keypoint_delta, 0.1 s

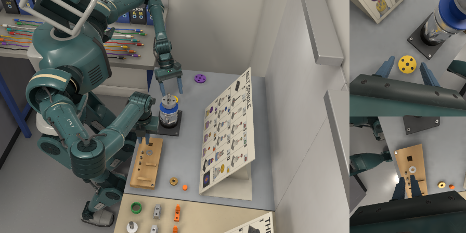R -104 1004 747, -1 100 0, 99 1 -12, 15. L 3 1057 1046, 20 87 -46, -92 0 -39, 68. Base. Camera 1103, 1 76 65, 100 -1 0

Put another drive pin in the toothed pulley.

R486520476499500499499500499 L500500500 B500500500
